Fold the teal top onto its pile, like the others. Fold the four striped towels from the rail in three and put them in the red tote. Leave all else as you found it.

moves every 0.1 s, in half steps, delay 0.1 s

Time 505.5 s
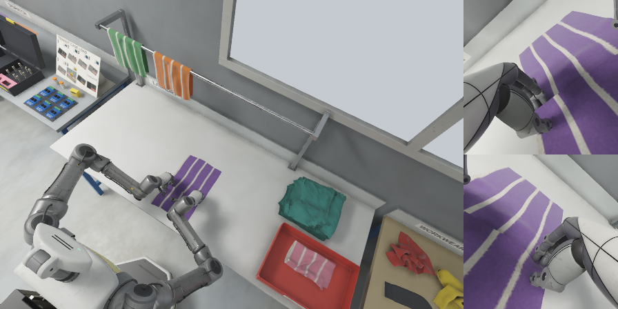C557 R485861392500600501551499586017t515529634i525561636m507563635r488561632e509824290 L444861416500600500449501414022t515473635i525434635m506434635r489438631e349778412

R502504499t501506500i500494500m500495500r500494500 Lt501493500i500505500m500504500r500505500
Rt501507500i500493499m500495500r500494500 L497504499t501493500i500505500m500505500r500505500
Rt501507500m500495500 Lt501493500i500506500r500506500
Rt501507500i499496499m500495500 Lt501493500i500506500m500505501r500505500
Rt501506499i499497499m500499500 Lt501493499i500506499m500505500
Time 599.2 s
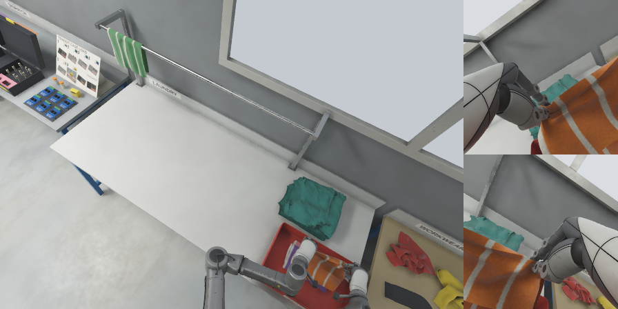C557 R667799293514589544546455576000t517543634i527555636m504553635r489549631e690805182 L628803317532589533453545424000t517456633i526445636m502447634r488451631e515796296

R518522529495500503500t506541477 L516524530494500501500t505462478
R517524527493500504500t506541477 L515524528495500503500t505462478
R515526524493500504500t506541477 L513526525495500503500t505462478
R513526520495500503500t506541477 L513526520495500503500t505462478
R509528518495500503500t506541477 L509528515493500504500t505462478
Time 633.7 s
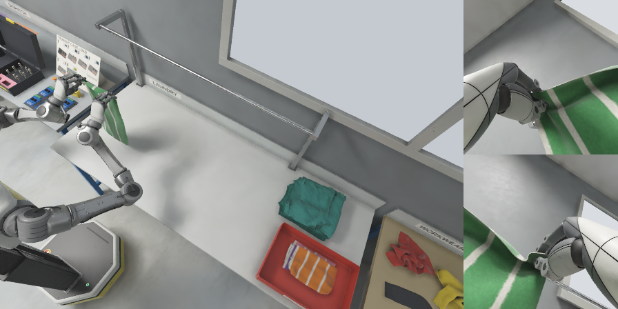C557 R379742482540518590509402516000t519553630i525561636m506559635r489554632e407801375 L337742507558518580491598484000t520441629i528437637m506442634r489445632e224788474

R568506554498500501500t503529482e509482504 L567506555498504501500t502476484e558496507
R559506551498498501500t503529482e504484510 L559508551497504502500t502476484e553498505
R552506548497498502500t503529482e498486513 L551508549497504502500t502476484e549496503
R546508545497500502500t503529482e495486515 L545508547497504502500t502476484e545496501
R543508544497500502500t503529482e493484519 L544510546t502476484e545494501
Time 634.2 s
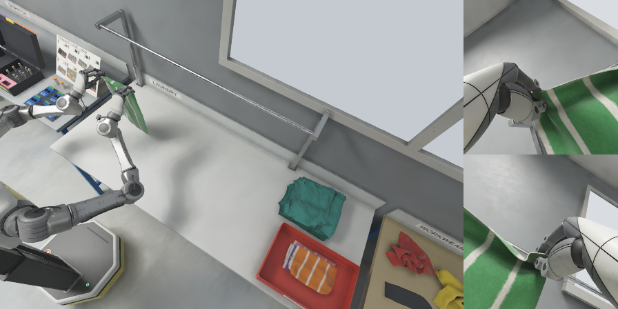C557 R396745497539521590511402518000t519554630i525561636m506559635r489554632e409797376 L355745522560521577489598481000t520441629i528437637m506442634r489445632e239787476

R543512547497500502500t503529482e490486522 L543512544497502502500t502476484
R544514548495500503500t503529482e488484526 L543512547495502503500t502476484
R543512547t503528482e486482527 L543512547495502503500t502476485
R540512543497500502500t503528482e484482528 L540512546497502502500t502476485
R538512543495500503500t503529482e483482529 L539514544497502502500t502476484
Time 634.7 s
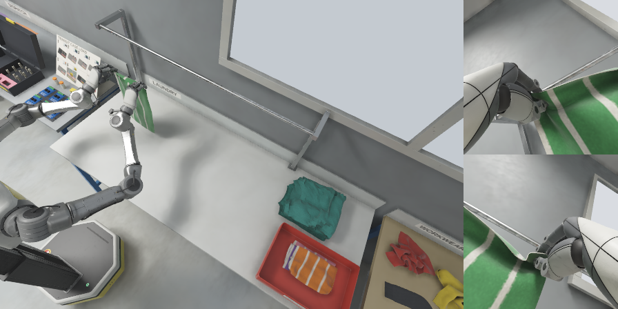C557 R409749510539525589513403522000t519554630i525561636m506559635r489554632e407793381 L367749535561525575487597478000t520441629i528437637m506442634r489445632e250784476

R534510540t503528482e483480529 L535512542495502503500t502476484
R533512539497500502500t503528482 L533512539t502476484
R528510534497500502500t503528482 L527510533497500502500t502476484
R525508529497500502500t503528482 L525508529497500502500t502476485
R519504524497500502500t503528482 L519504524497500502500t502476485
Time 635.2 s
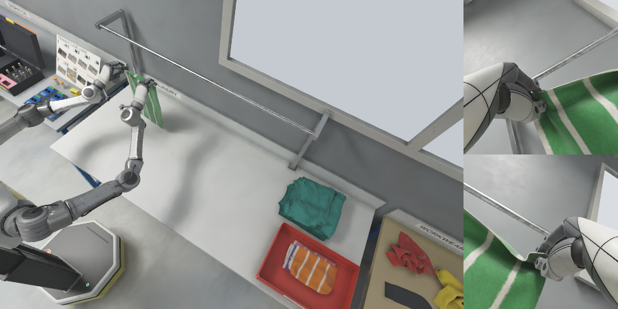C557 R419753522538529588515404525000t519554630i525561636m506559635r489554632e403788387 L377753547561529574485596475000t520441629i528437637m506442634r489445632e262782474

R515504517t503528482 L515504517t502476484
R507500507t503528482 L507502507t502476484
Rt503528482 Lt502476484
Rt503528482 Lt502476485
Rt503528482 Lt502476485
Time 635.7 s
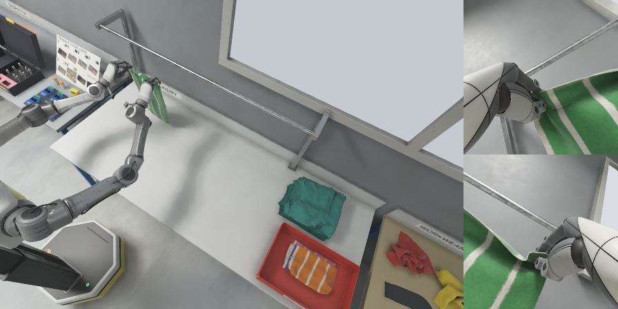C557 R423755526538530588516405526000t519554630i525561636m506559635r489554632e401785391 L381755551561530573484595474000t520441629i528437637m506442634r489445632e268780473

Rt503528482 L498496497t502476484
Rt503528482 Lt502476484
Rt503528482 Lt502476484
R495496496t503528482 Lt502476484
Rt503528482 Lt502476485
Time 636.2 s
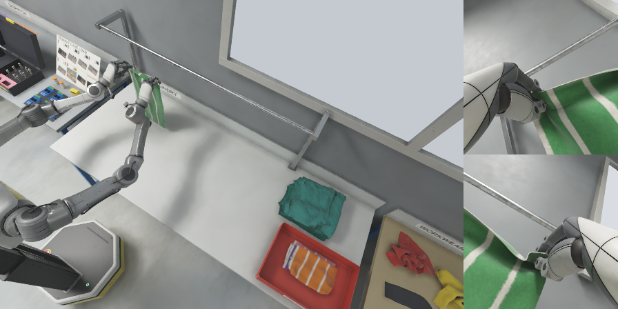C557 R422755526538530587516405526000t519554630i525561636m506559635r489554632e401785391 L381755551561531573484595474000t520441629i528437637m506442634r489445632e268780473

Rt503528483 Lt502476485
Rt503528483 Lt502476484
Rt503528482 Lt502476484
Rt503528482 Lt502476484
Rt503528482 Lt502476484
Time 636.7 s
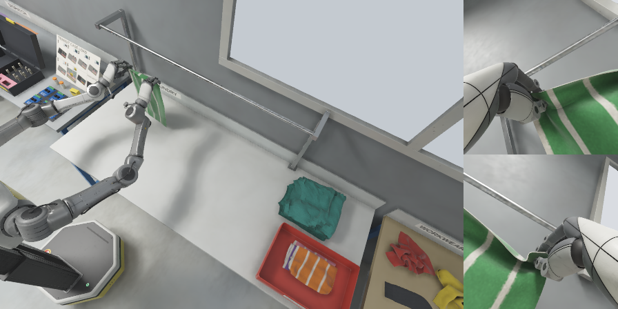C557 R422755526538530587516405526000t519554630i525561636m506559635r489554632e401785391 L381755551561530573484595474000t520441629i528437637m506442634r489445632e268780473

Rt503528482 Lt502476485
Rt503528483 Lt502476485
Rt503528483 Lt502476484
Rt503528482 Lt502476484
Rt503528482 Lt502476484
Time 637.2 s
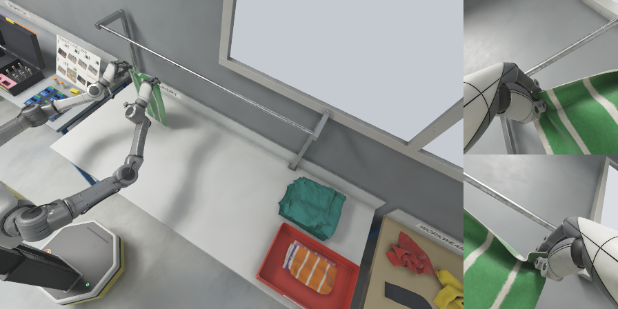C557 R422755526538530587516405526000t519554630i525561636m506559635r489554632e401785391 L381755551561530573484595474000t520441629i528437637m506442634r489445632e268780473

Rt503528482 Lt502476484
Rt503528483 Lt502476485
Rt503528483 Lt502476485
Rt503528482 Lt502476484
R494502487498500501500t503528482 L494502490498502501500t502476484
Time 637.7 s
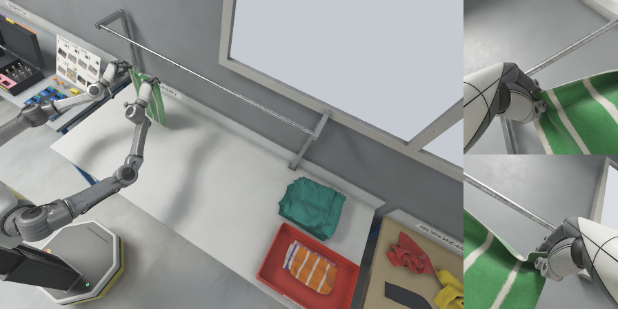C557 R422755526538530587516405526000t519554630i525561636m506559635r489554632e401785391 L381755551561530573484595474000t520441629i528437637m506442634r489445632e268780473

R490512476495500503500t503528482 L487510482495502503500t502476484
R485518467493500504500t503528483 L479518473493500504500t502476484
R480520463494500506500t503528483 L477520467493500504500t502476485
R477526458491500505500t503528483e517524471 L475526463491500505500t502476485e467514504
R475530455490500506500t503528482e521520466 L474528462491500505500t502476485e463510504
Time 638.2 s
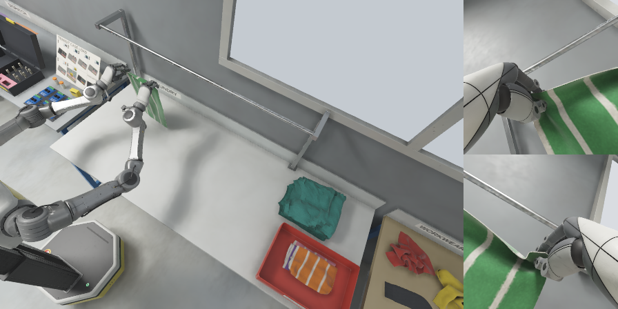C557 R419759521536535586519406530000t519554630i525561636m506559635r489554632e403791386 L378759547561535571481593470000t520441629i528436637m506442634r489445632e262784474

R469532446490500506500t503528482e522520463 L470532455490500506500t502476485
R464536438490500506500t503528482e523524458 L466532444488500507500t502476485
R459538429488500507500t503528483e523526453 L459538433489500509500t502476485
R457538426486502508500t503528483e520526453 L457540430489500509500t502476485
R458542427486502508500t503528483e516524457 L458542432488500507500t502476485r500501500
